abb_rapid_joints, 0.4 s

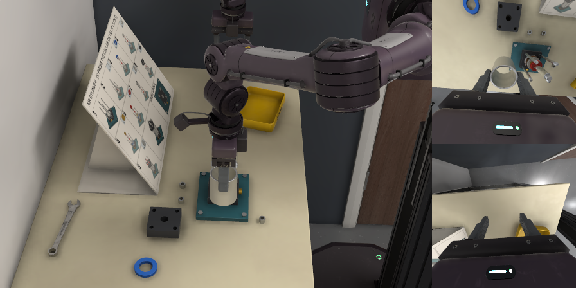R joints 98 62 -124 103 -63 -2 -140, 436 -326 947, 0 0 -100, -100 0 0, 69. L joints 113 54 -128 112 -67 6 -35, 438 263 1023, -1 0 -100, 0 -100 0, 57. Torso joints 851. Base. Camera 424 1305 1995, 2 -76 -65, -100 -4 2
T_ROB_R: MoveAbsJ [98.0,61.5,-124.0,103.2,-62.5,-2.4,-140.2], vmax, fine, tool0;
T_ROB_R: g_MoveTo 69.5;
T_ROB_L: MoveAbsJ [113.1,53.5,-128.0,111.7,-67.4,5.9,-35.0], vmax, fine, tool0;
T_ROB_L: g_MoveTo 57.2;
Set_torso [851.1];
Set_base [0.0,0.0,0.0];

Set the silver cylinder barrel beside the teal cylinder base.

T_ROB_R: MoveAbsJ [98.2,61.7,-124.0,103.3,-62.7,-2.3,-140.3], vmax, fine, tool0;
T_ROB_L: MoveAbsJ [96.2,55.9,-123.2,103.9,-61.7,-3.1,-43.5], vmax, fine, tool0;
T_ROB_L: g_MoveTo 47.3;
Set_torso [849.8];
Set_base [-0.1,-0.2,0.0];
